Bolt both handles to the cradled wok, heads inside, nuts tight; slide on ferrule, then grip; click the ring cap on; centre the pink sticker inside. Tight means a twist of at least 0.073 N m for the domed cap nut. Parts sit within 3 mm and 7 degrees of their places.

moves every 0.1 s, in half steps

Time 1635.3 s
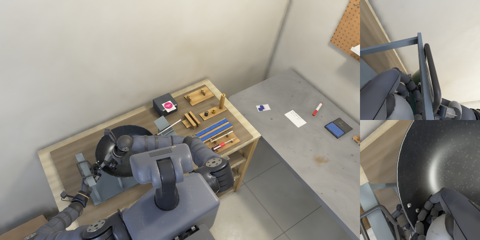C552 R406831427431549447509579561000t517536606i519555608m506544574r490540566l478539560e517799441 L405831427578462550543475413000t517463606i519446608m507456565r490458558l478459553e369794325

R499500497479514484500t501502498m500500497r500500497l501500497
R499498497448534459500t500504498i500496498m500500497
R499496497432546445500t500503499m500500497r500500497
R499496497428550441500m500500497r500500497l500500498
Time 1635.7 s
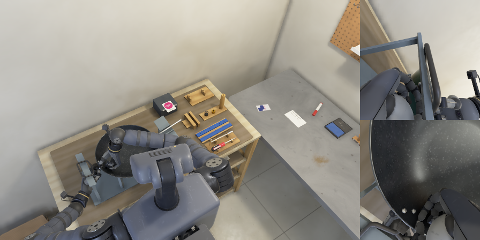C552 R406830427432550446546586522000t517536605i519555607m507544570r490540562l479539557e508797439 L405831427578462550543475413000t518463606i519446608m507456565r490458558l478459553e369794325

R499496497425550442500t501503499i501496498m500500497l500500498e431476482 Lt501497498i501502499
R499496497427548443500m500500497r500501498l500500498 Lm500500501r500500501
R499496497448534459500t501504499m500500497r500501498l500501498 Li500502499l500501501
Li500503499m500500502
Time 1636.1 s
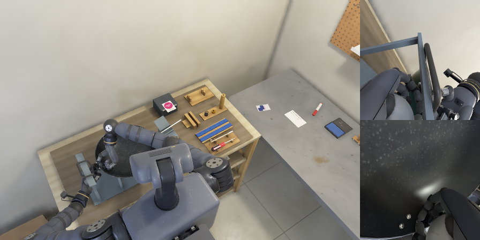C552 R406830426433549444571563470000t518536606i519555608m507544566r490541559l479540554e495793435 L405831427578462550543475413000t518463606i519446608m507456566r490458559l478460554e369794325

R501500498497502497500t501505498i501495497m500500497r500501498l500501498 Lt500496498m500500501
R501500498500500500500
Lm500500499l501499499
Rt500504499m500501499r499501499l500501499 Lr500500499
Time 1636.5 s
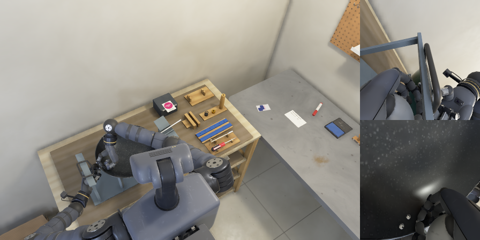C552 R406830426433549444572563469000t518536606i519555608m507544564r490541558l478541552e495793435 L405831427578462550543475413000t518463606i519446608m507456567r490458559l479459554e369794325

R499500502519488515500t500502499i500498499r500500499
R501500503545470536500t500499500i500501500m500500501r500500501l500500501
R504500502561458549500t500498500i500502500l500499501
R504502502569452555500t500496501i500503500r500500501
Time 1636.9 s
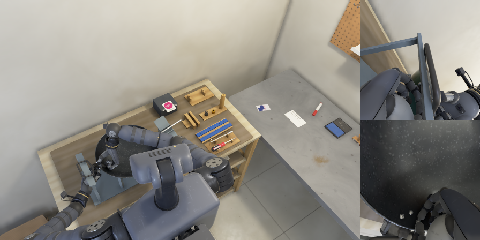C552 R406830427433549445553584510000t518535606i519556608m507544565r490542558l478541553e502795438 L405831427578462550543475413000t517463606i519446608m507456566r490458558l479459553e369794325

R503502503571452556500t500498500i500503500e569516522 Li500502499
R503500503571452556500i499504500m500499504r500500502l500500502 Lt501497498r500500501l500500501
R502500501553464544500m500500506 Lm500500501
R499502497529480524500m500500506l501498503 Lt501497499l500501501
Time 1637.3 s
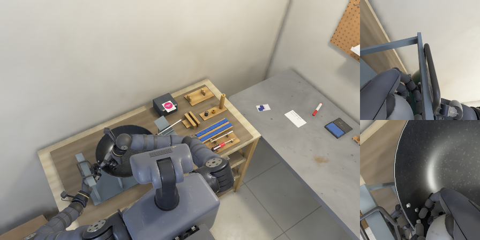C552 R407830427432549446512580559003t518534606i518560608m507544569r490541560l478541555e515799441 L405831427578462550543475413000t518463606i519446608m507456567r490458559l478459554e369794325

R496502498511492509500t500500501m500500505r500500502l501498503 Lr500500501
Rl501499504
Rr500500502
Rm500500501r500500502
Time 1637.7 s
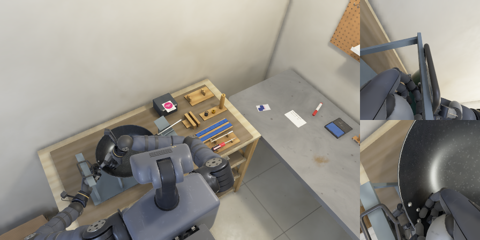C552 R406830427432549446508579561003t517534606i518560608m507544573r490541563l479539559e517800441 L405831427578462550543475413000t518463606i519445608m507456567r490458560l478460554e369794325

Rt500499500
Rr500500502
Rt500499501
Rt500499501r500499501
Ri499501501r500499501
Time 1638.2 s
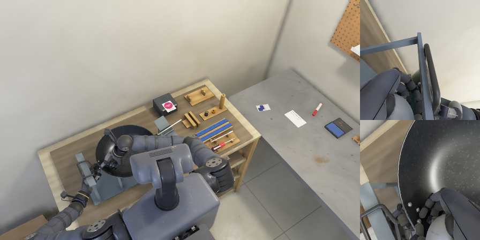C552 R406830427432549446509579561003t517534606i518560607m507543574r490541565l479539559e516800441 L405831427578462550543475413000t518463606i519445608m507456567r490458560l478460554e369794325

Rt500504501i500496501
Rt500504500
Rt500504500i501495500
Ri501495500
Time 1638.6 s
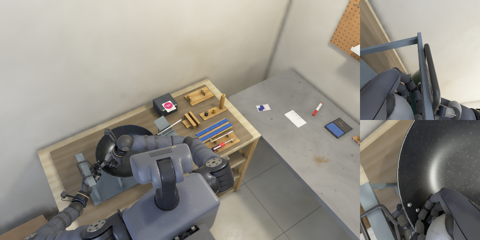C552 R406830427432549446509579561000t517537606i519556608m507543574r491540565l479539559e517800441 L405831427578462550543475413000t518463606i519445608m507456567r490458560l478460554e369794325

Rt500497500i500495500m500500501
Rt500499499i500499499
R497500497488508492500t501502498i501498498m500500498r499500498l500500499
R497498497461528469500m500500497r500500497l500500497
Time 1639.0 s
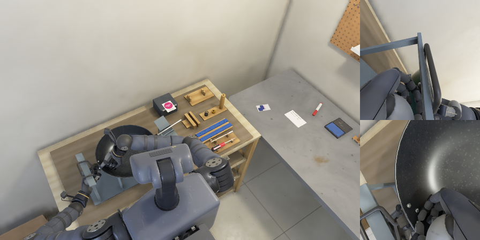C552 R406831427431549446516582554000t518536606i519555607m507544573r490540564l479539559e516800441 L405831427578462550543475413000t518463606i519445608m507456567r490458560l478460554e369794325

R499498497437542450500t500504499i500496499m500500497r500500497e436480491 Lm500500501
R499496497427548443500i500496498m500500497r500500497l501500497 Lt501496498i501503499
R497496497426550440500t501504499i501495498m500500497r500500497 Lm500500499r500500499
R497496497426550440500t501505498i501494497m500500497l501501498 Ll500499499
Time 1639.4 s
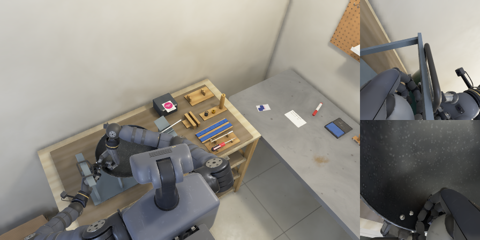C552 R406830427433549445562579495000t517537606i519555608m507544569r490540561l479539555e502796438 L405831427578462550543475413000t518463606i519446608m507456567r490458560l478460554e369794324

R498496495439540451500m500500497r500500497l500501498 Lr500500498
R500496496466522474500 Lm500500499
Rm500500497r500501498l500500498
hold
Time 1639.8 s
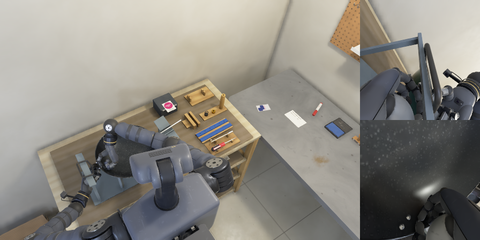C552 R406830426433549444571563470000t517536606i519554608m507544566r490541558l479540553e495794435 L405831427578462550543475413000t518463606i519446608m507456566r490458558l478459553e369794324

Rm500500497r499501498l500501498
hold
R498500499509494509500t501503499i501497498r500501499
R500500500533478528500t500501500i500499500m500500501r501500501l500499501
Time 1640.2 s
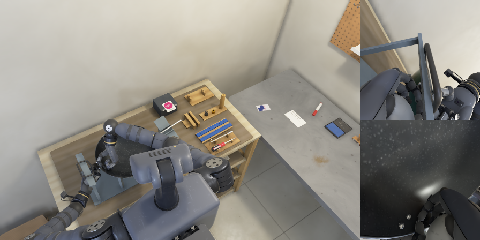C552 R406830426433549444569568476000t518537606i519555608m507544563r490542556l478541551e495794435 L405831427578462550543475413000t518463606i519446608m507456566r490458558l478459553e369794324

R502500501555462544500t500499500i500501500l500499501e549510522
R503500503567454552500t499497500i499503500
R503502503571452556500t499495500i499504500m500500501
R503502503572452559500t500497500i500503500
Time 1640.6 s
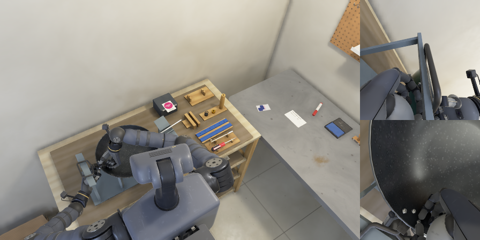C552 R406830427432549446535587536002t517533606i518558608m507544565r491541558l478540552e507797440 L405831427578462550543475413000t518463606i519446608m507456566r490458558l478459553e369794325

R502500501563458550500t500499500i499503500m500500503r500499502l501500502
R501500498539474531500t500501500i500502500m500500504r499499504l500500502
R497502497516488514500m500500506r499499504l500500503
R496502498505496504500m499500505r499500504l500500503
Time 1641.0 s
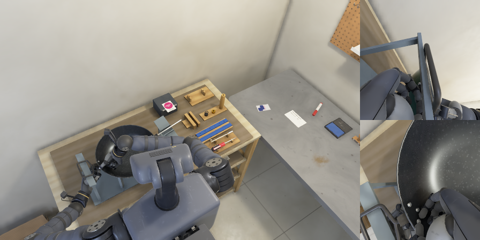C552 R406830427432549446509579561003t517534606i518560608m507543570r490540562l478540555e516800441 L405831427578462550543475413000t518463606i519446608m507456566r490458558l478459553e369794325

R498500499i500501500r500501503l500500503
Rr500500502
Rm500500501r500500502
hold
Rt500504501i500496501m500500502r500500502l501499502
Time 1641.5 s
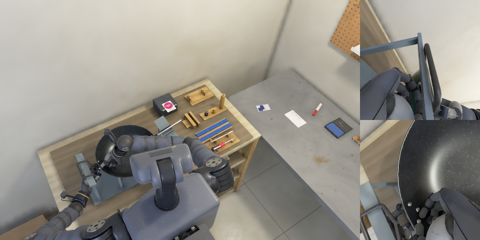C552 R406830427432549446509579561003t517534606i518560607m506543573r490540565l478540557e516800441 L405831427578462550543475413000t518463606i519446608m507456566r490458558l478459553e369794325

hold
Ri500495500
Rt501500500i500495500
Rt501497500i501495500
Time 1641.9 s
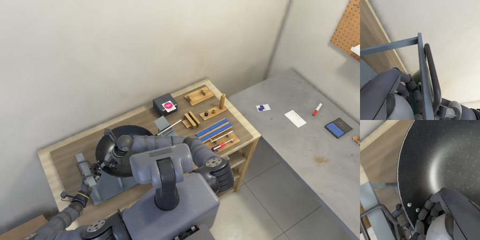C552 R406830427431549446509579561000t517537607i519556608m506543574r490540566l479539559e516800441 L405831427578462550543475413000t518463606i519446608m507456566r490458558l478459553e369794325

Rt500499499i500499499
R499500497489508491500t500503498i500498498m500500498r500500498l500500499e488492503
R499498497461526469500t500503498i500498498m500500497r500500497l500500497
R499498497437542450500t501504498i501496498m500500497
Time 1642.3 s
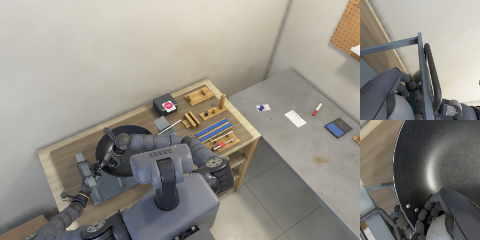C552 R406830427432549446522584549000t517536606i519555607m506543572r490540565l479539558e513799441 L405831427578462550543475413000t518463606i519446608m507456566r490458558l478459553e369794325

R499498497427548443500t501503499m500500497r500500497l501501497
R499496497428550441500m500500497r500500497
R499496497428550441500t501503499m500500497l500501498
R500496496437542450500m500500497r500500497l500501498
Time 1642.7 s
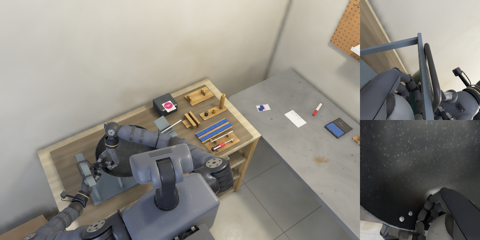C552 R406830427433549445565575487000t517537606i519555608m506543568r490540561l479540555e498795436 L405831427578462550543475413000t519463606i519446608m507456566r490458558l478459553e369794325

R500498496464522473500
Rt501504499i501495498m500500497r500501498l500501498
hold
hold
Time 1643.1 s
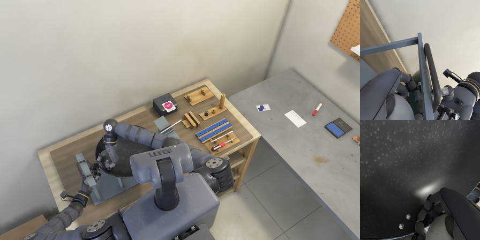C552 R406830426433549444572563470000t518536606i520554608m506543565r490541559l478541552e494794435 L405831427578462550543475413000t519463606i519446608m507456566r490458558l478459553e369794324

R500500500526482520500t500502499i500497498r500500499e525502513
R501502503554464542500t500500499i500500499m500500501r500499500
R504502502566456554500t500499500i500501500l500500501
R504502502569452557500t500497500i500503500r500500501
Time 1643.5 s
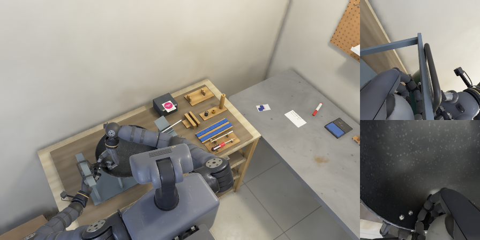C552 R406830427433549445555583507000t518536606i519555608m506543565r490540558l478541552e503796438 L405831427578462550543475413000t518463606i519446608m507456566r490458558l478459553e369794325

R503500503571452556500t500496501i500503500
R501500503568454555500t500498500i500505500m500500502r500500502l500499501e568514515 Lt501497499i500503499r500500501
R501502498546468538500i499503500m500500505r500500503l501498503 Lt501497498m500500501
R499502497522486519500i499502500m500500506r500500504l500500503 Lt501497499l501500501
